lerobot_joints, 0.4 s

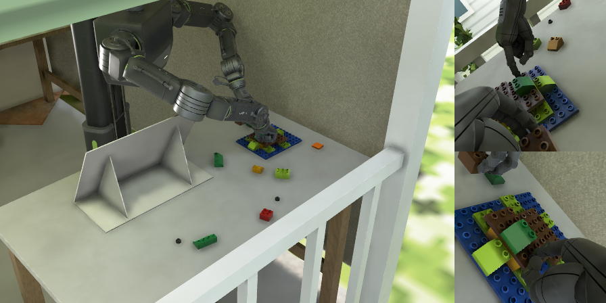R joints 80 26 -112 88 86 -33 -8, 494 -12 44, -4 -9 -100, 32 94 -10, 0, tips 28 65 79, 24 92 102, 5 34 54, -8 32 50, -18 31 46. L joints 54 64 -92 128 31 -40 53, 380 139 58, -7 -14 -99, -84 55 -2, 25, tips 12 -20 104, 19 -58 106, 4 -58 105, -9 -36 47, -18 -35 43. Torso joints 763. Base. Camera 806 -1604 1077, -22 81 -55, 96 27 0
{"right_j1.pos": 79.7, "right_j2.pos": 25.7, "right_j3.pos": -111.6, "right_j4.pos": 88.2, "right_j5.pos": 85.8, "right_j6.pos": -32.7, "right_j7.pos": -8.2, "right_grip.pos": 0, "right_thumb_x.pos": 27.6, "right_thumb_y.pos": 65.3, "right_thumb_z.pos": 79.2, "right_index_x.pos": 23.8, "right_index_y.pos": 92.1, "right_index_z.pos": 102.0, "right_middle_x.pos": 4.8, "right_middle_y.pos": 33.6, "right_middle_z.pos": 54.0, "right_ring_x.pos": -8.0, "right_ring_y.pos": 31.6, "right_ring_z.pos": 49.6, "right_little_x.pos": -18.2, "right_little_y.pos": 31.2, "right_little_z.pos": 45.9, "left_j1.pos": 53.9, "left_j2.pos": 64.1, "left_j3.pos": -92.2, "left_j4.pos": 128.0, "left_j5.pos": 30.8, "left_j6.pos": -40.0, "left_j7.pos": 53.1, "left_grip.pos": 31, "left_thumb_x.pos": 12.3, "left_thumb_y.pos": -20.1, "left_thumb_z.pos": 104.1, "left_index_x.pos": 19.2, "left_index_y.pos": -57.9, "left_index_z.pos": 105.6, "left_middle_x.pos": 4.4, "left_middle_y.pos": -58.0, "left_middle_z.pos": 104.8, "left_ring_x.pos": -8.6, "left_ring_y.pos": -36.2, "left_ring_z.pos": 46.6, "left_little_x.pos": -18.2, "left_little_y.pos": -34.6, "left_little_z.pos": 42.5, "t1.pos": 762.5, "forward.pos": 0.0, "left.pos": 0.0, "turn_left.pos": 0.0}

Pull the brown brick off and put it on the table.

{"right_j1.pos": 79.5, "right_j2.pos": 24.1, "right_j3.pos": -112.9, "right_j4.pos": 86.4, "right_j5.pos": 85.2, "right_j6.pos": -34.6, "right_j7.pos": -7.5, "right_grip.pos": 0, "right_thumb_x.pos": 27.6, "right_thumb_y.pos": 65.2, "right_thumb_z.pos": 79.2, "right_index_x.pos": 20.5, "right_index_y.pos": 67.1, "right_index_z.pos": 106.0, "right_middle_x.pos": 4.8, "right_middle_y.pos": 33.6, "right_middle_z.pos": 53.9, "right_ring_x.pos": -7.9, "right_ring_y.pos": 31.6, "right_ring_z.pos": 50.3, "right_little_x.pos": -18.1, "right_little_y.pos": 31.2, "right_little_z.pos": 45.8, "left_j1.pos": 48.4, "left_j2.pos": 63.0, "left_j3.pos": -92.5, "left_j4.pos": 123.7, "left_j5.pos": 24.9, "left_j6.pos": -35.8, "left_j7.pos": 54.8, "left_grip.pos": 13, "left_thumb_x.pos": 16.7, "left_thumb_y.pos": -57.1, "left_thumb_z.pos": 86.2, "left_index_x.pos": 17.0, "left_index_y.pos": -35.2, "left_index_z.pos": 97.2, "left_middle_x.pos": 4.2, "left_middle_y.pos": -39.5, "left_middle_z.pos": 96.6, "left_ring_x.pos": -8.8, "left_ring_y.pos": -36.5, "left_ring_z.pos": 46.3, "left_little_x.pos": -17.8, "left_little_y.pos": -34.6, "left_little_z.pos": 42.5, "t1.pos": 761.8, "forward.pos": 0.1, "left.pos": 0.0, "turn_left.pos": 0.0}
